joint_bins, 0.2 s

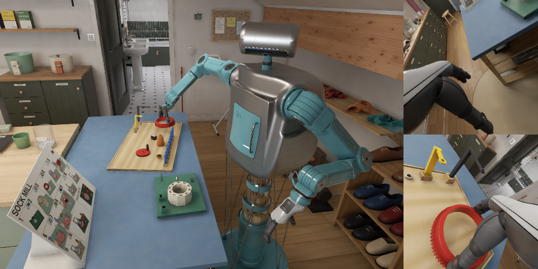R joints 64 94 -106 85 45 -45 109, 260 -720 73, -1 0 -100, 11 -99 0, 96, tips 15 -20 119, 21 112 121, 4 111 123. L joints -45 14 34 144 38 -73 -4, 192 364 90, -14 -3 -99, -99 -5 14, 96, tips 15 12 123, 21 -106 124, 4 -106 125. Torso joints 392. Base. Camera 725 846 794, -38 -81 -45, -91 42 1

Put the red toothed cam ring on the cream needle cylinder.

132 152 143 168 120 122 105 255 128 128 128 128 128 128 128 128 128 128 128 128 128 128 128 128 255 128 128 128 128 128 128 128 128 128 128 128 128 128
